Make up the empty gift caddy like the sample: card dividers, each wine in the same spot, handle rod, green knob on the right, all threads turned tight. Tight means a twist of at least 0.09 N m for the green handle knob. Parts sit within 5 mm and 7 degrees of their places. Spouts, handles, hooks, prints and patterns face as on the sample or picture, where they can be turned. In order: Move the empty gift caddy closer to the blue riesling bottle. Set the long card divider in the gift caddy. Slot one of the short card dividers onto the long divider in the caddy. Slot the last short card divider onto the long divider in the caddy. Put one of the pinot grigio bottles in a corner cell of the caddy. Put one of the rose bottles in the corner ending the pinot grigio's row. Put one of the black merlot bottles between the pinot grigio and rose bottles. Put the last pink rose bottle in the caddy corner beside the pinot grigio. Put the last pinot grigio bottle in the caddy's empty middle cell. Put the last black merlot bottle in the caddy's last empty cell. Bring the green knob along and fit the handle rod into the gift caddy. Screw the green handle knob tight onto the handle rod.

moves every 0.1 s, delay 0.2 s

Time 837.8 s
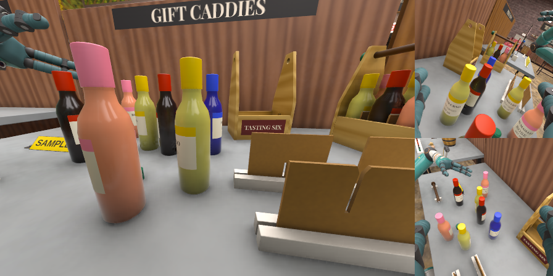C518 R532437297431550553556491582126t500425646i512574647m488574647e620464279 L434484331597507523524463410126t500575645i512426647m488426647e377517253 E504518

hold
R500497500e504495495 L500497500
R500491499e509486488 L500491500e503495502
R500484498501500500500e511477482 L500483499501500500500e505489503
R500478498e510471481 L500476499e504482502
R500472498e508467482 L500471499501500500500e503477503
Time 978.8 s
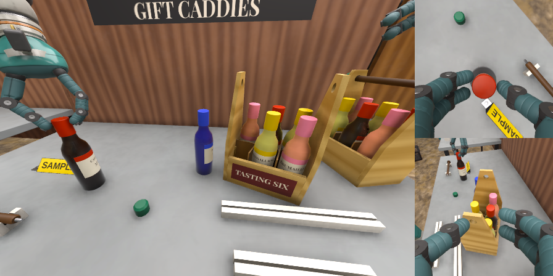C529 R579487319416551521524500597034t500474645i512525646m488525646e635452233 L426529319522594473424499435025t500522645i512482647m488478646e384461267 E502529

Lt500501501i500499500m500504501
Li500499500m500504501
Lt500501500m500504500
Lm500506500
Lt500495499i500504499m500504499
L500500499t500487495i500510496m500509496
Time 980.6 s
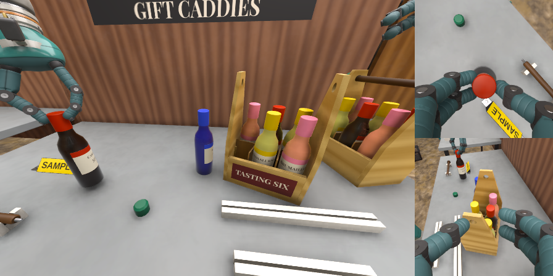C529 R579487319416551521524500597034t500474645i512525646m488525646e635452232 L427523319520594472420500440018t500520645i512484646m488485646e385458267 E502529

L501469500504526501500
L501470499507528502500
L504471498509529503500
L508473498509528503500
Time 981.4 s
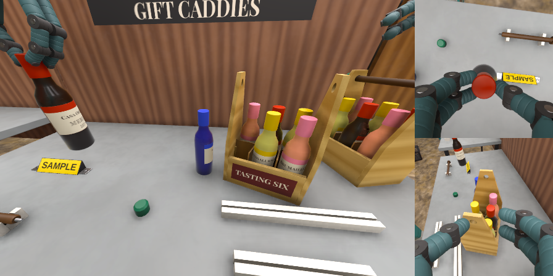C529 R579487319416551521524500597034t500474645i512525646m488525646e635452233 L432499318495598483401497515018t500519645i512484646m488485646e390447269 E502529

L548495492502527503500e526492517
L548495492501527503500
L547495492500528502500
L547496491500528502500e532490515
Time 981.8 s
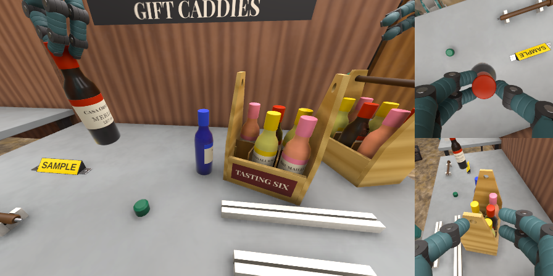C529 R579487319416551521524500597034t500474645i512525646m488525646e635452232 L453497314484599494420491559018t500519645i512484646m488485646e401445276 E502529

L547495491501527502500e535484512
L547495491502527503500e536488511
L547495491502528503500e538493511
L547496492500528503500e540496510
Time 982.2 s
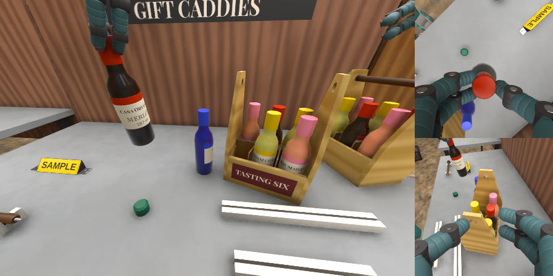C529 R579487319416551521524500597034t500474645i512525646m488525646e635452232 L471495311480598501447488584018t500519645i512484646m488485646e416440282 E502529

L548495492498528504500e544490506
L548493493497528505500e547485501
L549492496496527506500e552489499
L549489499495527506500e556488495
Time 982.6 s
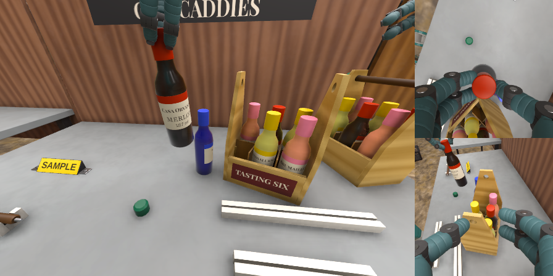C529 R579487319416551521524500597034t500474645i512525646m488525646e635452233 L492494308476597509488488599018t500519645i512484646m488485646e436436285 E502529

L548489505495528506500e556490491
L546489512495528506500e555492487
L539490522497526505500e547499487
L531495529498525503500e538508492
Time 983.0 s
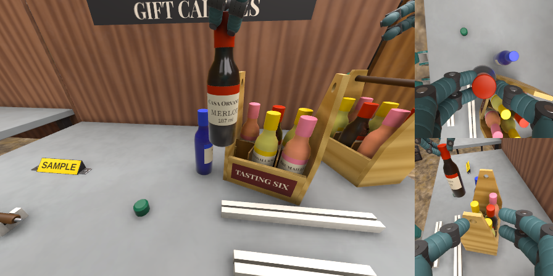C529 R579487319416551521524500597034t500474645i512525646m488525646e635452233 L513490309471595512530497595018t500519645i512484646m488485646e461432281 E502529

L520502531499521501500e525512496
L512508528500516500500
L506508518501510499500
L502508508
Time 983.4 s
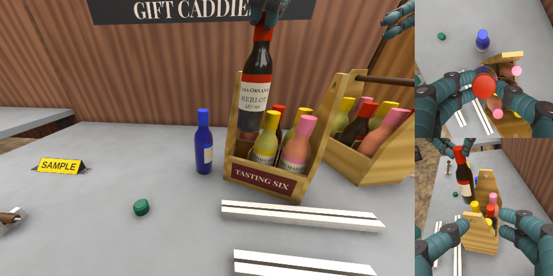C529 R579487319416551521524500597034t500474645i512525646m488525646e635452232 L526489321473594519560502580018t500519645i512484646m488485646e474437279 E502529

L500503502501501500500
L500500501
hold
hold
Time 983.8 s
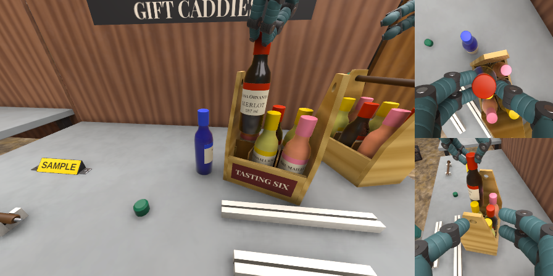C529 R579487319416551521524500597034t500474645i512525646m488525646e635452233 L527492324474594521566501576018t500519645i512484646m488485646e474439279 E502529

L500500499
L499502500500501500500
L499505500500502499500
L498508500500502499500
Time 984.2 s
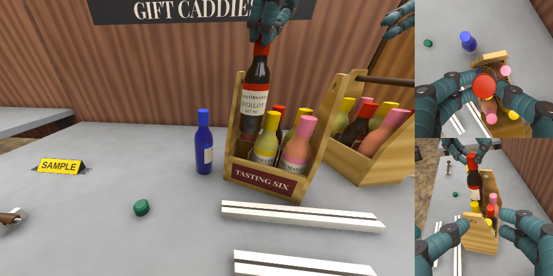C529 R579487319416550521524500597034t500474645i512525646m488525646e635452233 L527493325474594521566501575018t500519645i512484646m488485646e474439280 E502529

L498510500500502499500
L498511501499502499500
L498511501499502500500
L498511500500502500500
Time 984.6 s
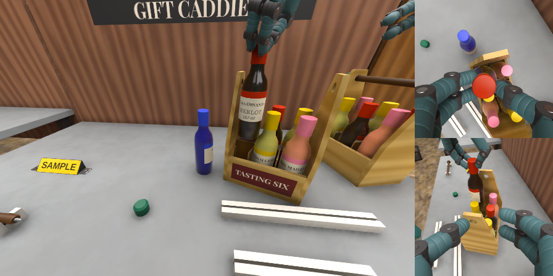C529 R579487319416551521524500597034t500474645i512525646m488525646e635452233 L526497325477595522568500573018t500519645i512484646m488485646e471441282 E502529

L499511500500502499500
L499511500
L499513500500501500500
L500513500
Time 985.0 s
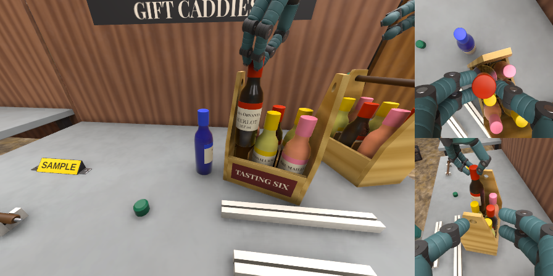C529 R579487319416551521524500597034t500474645i512525646m488525646e635452233 L525503325478595522570500571018t500519645i512484646m488485646e470443283 E502529

L501518499
L501525499
L502534498
L503542498
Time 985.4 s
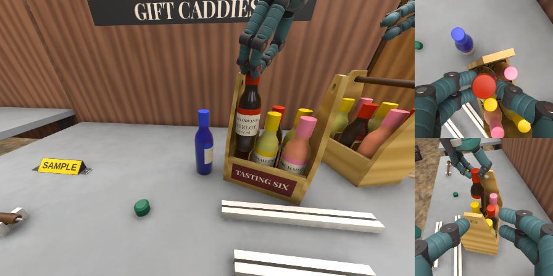C529 R579488319416551521524500597034t500474645i512525646m488525646e635452233 L525506326478595524570498571017t500519644i512484645m488485645e469444284 E502529

R502501503 L502500503500500500500
hold
L499491503
hold
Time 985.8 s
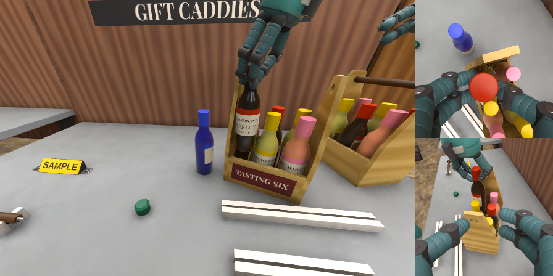C529 R580489319416551520524501597034t500474645i512525646m488525646e635452233 L525507327478595523570499571017t500518644i512482646m488486645e469444284 E502529

hold
R499502500
R499503500 L500499501
R496502496500499498500 L500497500500500501500
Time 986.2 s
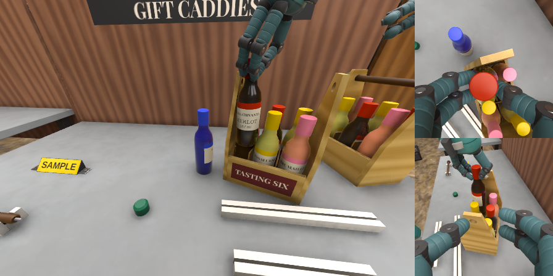C529 R580487319416550521524500597034t500474645i512525646m488525646e635452233 L525506327478595524570498571017t500518644i512482646m488487646e469444284 E502529

R491503491500497496500 L501493499
R482506483501494493500 L503488498500500502500m500517492
R474509476501492490500 L504485497500501503500
R470510471502491488500 L505481497501502503500
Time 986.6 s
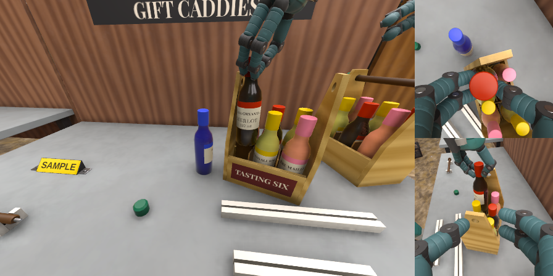C529 R577489316418554518521499598034t500474645i512525646m488525646e635451231 L525505327477594524570498572017t500518644i512482646m488487646e470443283 E502529

R468511469502490487500 L504478497501503503500
R467511468502490487500 L504474498501506502500
R467511469502490487500 L503473499500509502500
R468513473503490487500e496494508 L501470500500510501500
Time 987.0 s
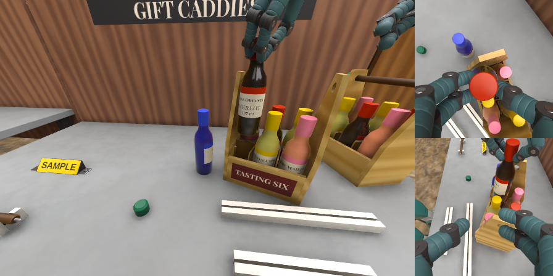C529 R563494303427568509507493600034t500474645i512525646m488525646e635449229 L527496326474593526573501569017t500518644i512482646m488487646e474439280 E502529

R470515477504490488500e494494513 L501470500500511500500
R472516484506492489500e493496516 L501472500500510500500
R475521490508493489500e492499520 L500480500500508500500
R478522499510493490500e490500523 L500483500501505500500
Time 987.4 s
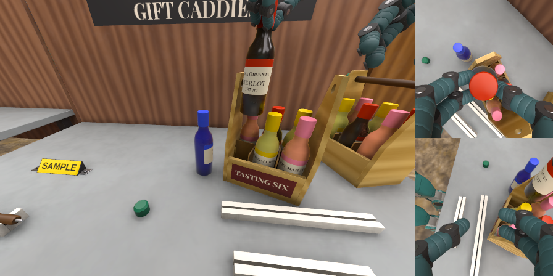C529 R550501292441581504491488599034t500474645i512525646m488525646e633447235 L528484326478593530583501556017t500518644i512482646m488487646e473434277 E502529

R480525504512494491500e489502524 L500490499500503500500
R480525507513494492500e488503525 L500495500
R481525509513494492500e486505527
R482526510514494492500e485506527
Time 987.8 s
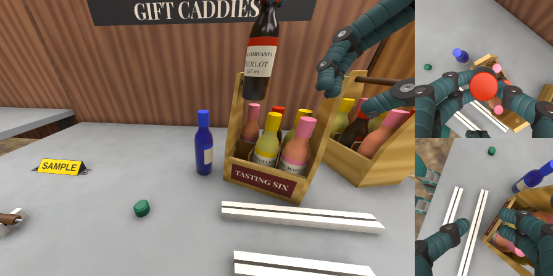C529 R541511293453587513478474594034t500474645i512525646m488525646e628448245 L528479326480593532586501550017t500518644i512482646m488487646e472431277 E502529

R482526510514494492500
R482527510514494492500 L500499499
R482527510514494492500
R483526511513495493500
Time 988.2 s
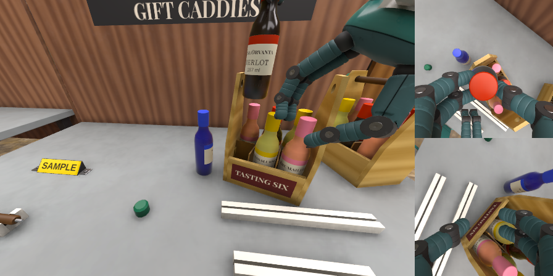C529 R533523298463589527466460585034t500474645i512525646m488525646e621451258 L528478326480593532586501551017t500518644i512482646m488487646e472431277 E502529

R484525512512495494500
R488524514510496495500
R492523515507498496500e485517515
R496521516e489513510
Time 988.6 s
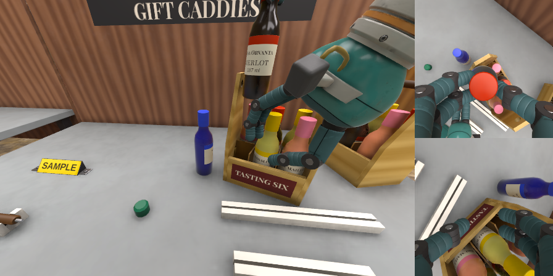C529 R525534303469586541455449573034t500474645i512525646m488525646e612460268 L528479326480593532586501551017t500518644i512482646m488487646e472431277 E502529

R499518516e494511506
R500513512e497508503
R500508507e498505502
R500503503501499500500
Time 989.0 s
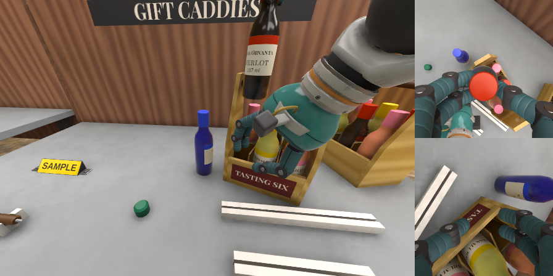C529 R524543311471585544453447571034t500474645i512525646m488525646e609465272 L528479326480593532586501551017t500518644i512482646m488487646e472432277 E502529

hold
hold
hold
hold
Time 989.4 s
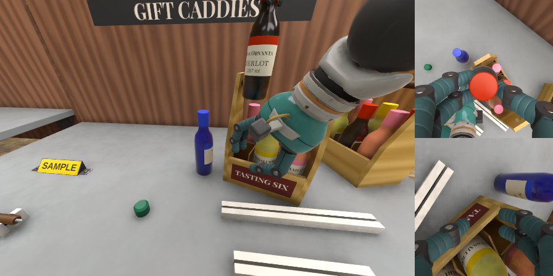C529 R524544312471585544452447570034t500474645i512525646m488525646e608466272 L528479326480593532586501551017t500518644i512482646m488487646e472431277 E502529

R500501500
R500502500
R501503501500501500500
R501504502
R501504502
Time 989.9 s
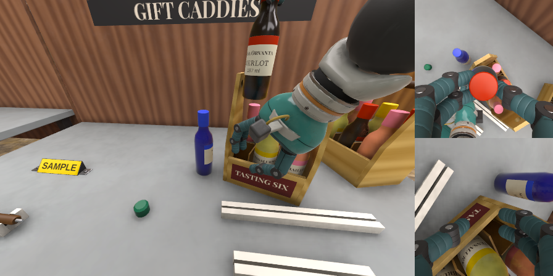C529 R524545312471585544453447570034t500474645i512525646m488525646e608466272 L528479326480593532586501551017t500518644i512482646m488487646e472431277 E502529

R501504502
R501505502
R501505502
R501505502501500500500
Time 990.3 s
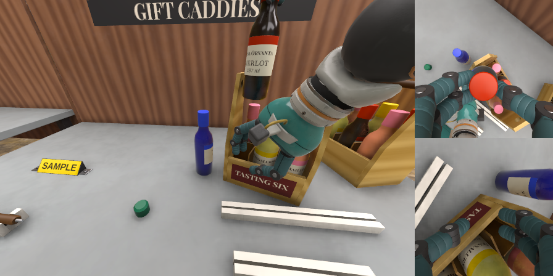C529 R525547313471585545453447570034t500474645i512525646m488525646e608468272 L528479326480593532586501551017t500518644i512482646m488487646e472431277 E502529

R501504502
R501504502
R500504502
R500505502
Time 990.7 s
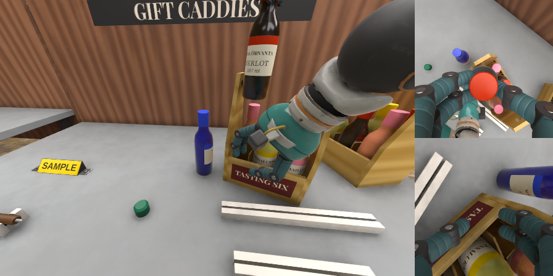C529 R525549314471584545453446570034t500474645i512525646m488525646e608469272 L528479326480593532586501551017t500518644i512482646m488487646e472431277 E502529

R501505502500501500500 Li500523490m500517493
R501504502
R501503501
R502502500
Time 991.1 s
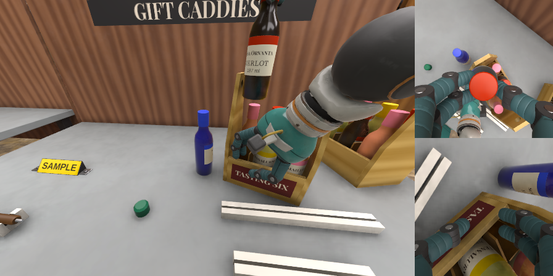C529 R525551315471584546453446570034t500474645i512525646m488525646e608471272 L528479326480593532586501551017t500518644i512482646m488487646e472432277 E502529

R503501499
R503500499
R503500498
R504500498
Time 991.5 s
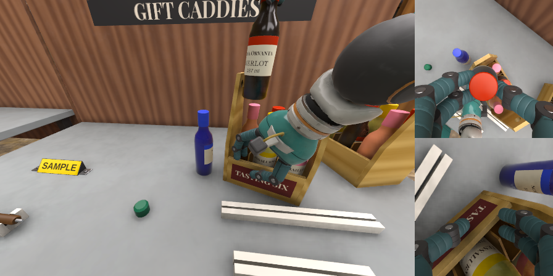C529 R526552315471584546453446570034t500474645i512525646m488525646e609471272 L528479326480593532586501551017t500518644i512482646m488487646e472431277 E502529

R504500498
R503500498
R503499498
R503499499
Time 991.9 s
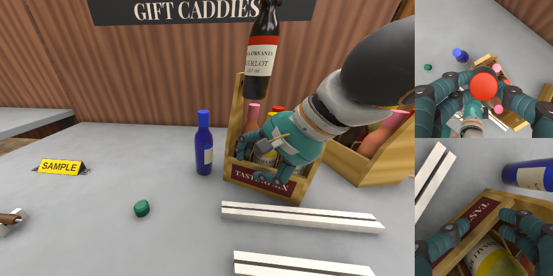C529 R528552314471584546453446570034t500474645i512525646m488525646e610471271 L528479326480593532586501551017t500518644i512482646m488487646e472432277 E502529

R502500499
Rm500499500
R501500499m500498500
hold
Rm500497500
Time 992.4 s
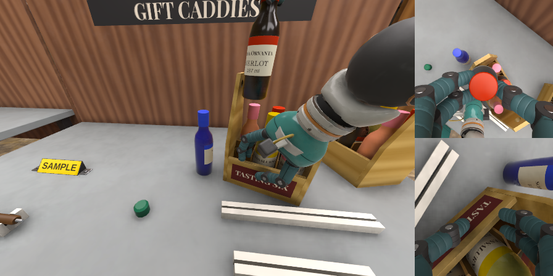C529 R529552314471584546453446570035t500474645i512525646m488527647e611471270 L528479326480593532586501551017t500518644i512482646m488487646e472432277 E502529

hold
Rm500496500
R501500500
R502500499
R502500499m500496499
R503500499
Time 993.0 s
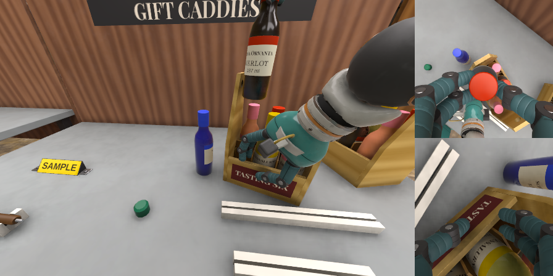C529 R529552314471584546453446570034t500474645i512525646m488525647e611471270 L528479326480593532586501551017t500518644i512482646m488487646e472432277 E502529

R503500498
R504500498
Rm500497499
R502500499
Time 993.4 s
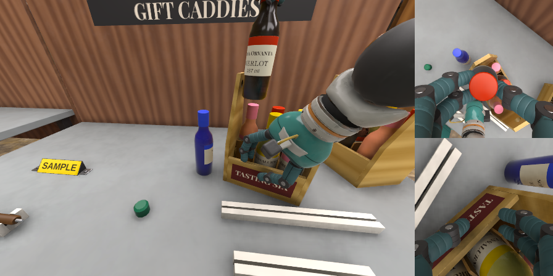C529 R530552313471584546453446570034t500474645i512525646m488525647e612471269 L528479326480593532586501551017t500518644i512482646m488487646e472432277 E502529

hold
R501500499
hold
hold
R500500499
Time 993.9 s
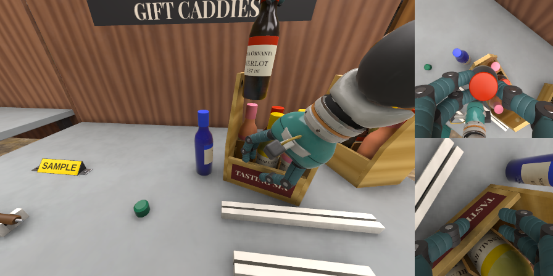C529 R531552313472584546453446570034t500474645i512525646m488526647e613471269 L528479326480593532586501551017t500518644i512482646m488487646e472432277 E502529

R499499497m500496498
R497498495
R496498493
R498498492m500496499
R501499491e502498498
